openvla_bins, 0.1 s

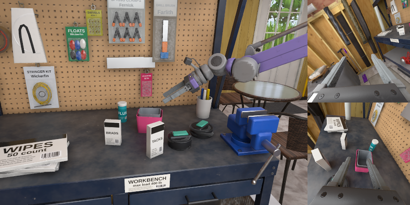R 50 -21 944, -81 51 28, 6 -41 91, 51. L 630 132 243, -100 5 -1, -1 6 100, 80. Camera 483, 2 -94 -35

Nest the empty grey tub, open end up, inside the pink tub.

done
